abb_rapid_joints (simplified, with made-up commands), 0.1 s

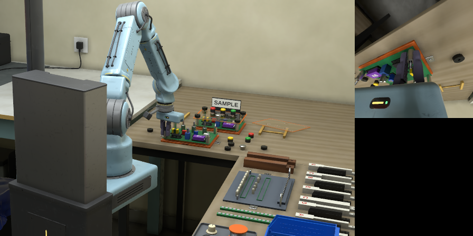R joints -25 43 -19 113 20 32 -22, 524 86 37, 0 0 -100, 2 100 0, 12. Torso joints 576. Base. Camera -1338 -1069 775, 82 48 -30, 52 -85 4
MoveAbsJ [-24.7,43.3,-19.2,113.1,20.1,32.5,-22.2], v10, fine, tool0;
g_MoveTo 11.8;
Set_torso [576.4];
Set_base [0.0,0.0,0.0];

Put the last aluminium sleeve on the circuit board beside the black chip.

MoveAbsJ [-24.6,43.4,-19.1,113.1,20.2,32.3,-22.2], v10, fine, tool0;
g_MoveTo 25.0;
